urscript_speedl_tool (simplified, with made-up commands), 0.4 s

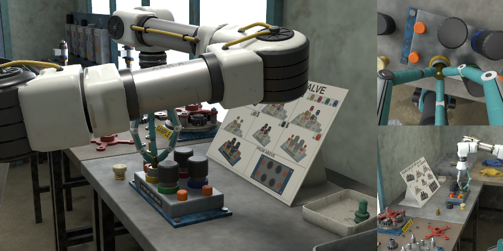R -76 338 1018, 0 100 0, 20 0 -98, 10, tips 0 -12 198, 9 5 198, -10 6 199. Camera 433, 0 25 97, 100 0 0

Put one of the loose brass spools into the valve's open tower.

speedl(in_tool([-0.001, 0.002, 0.022, 0.00, 0.00, 0.00]), a=5)
rq_move(246)
set_thumb([0.000, 0.000, 0.000])
set_index([0.000, 0.000, 0.000])
set_middle([0.000, 0.000, 0.000])
